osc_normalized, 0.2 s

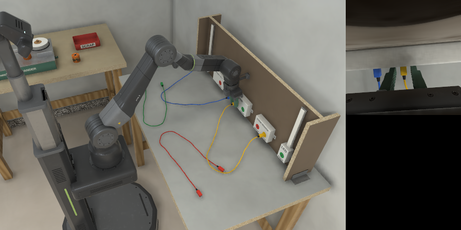R 744 11 892, 24 -1 -97, 0 -100 1, 30. Base. Camera 9 -954 1902, 28 68 -68, 93 -38 0

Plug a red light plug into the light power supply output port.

[-0.042, -0.001, 0.060, 0.000, 0.000, 0.000, 0.46, 0.000, 0.000, 0.000]
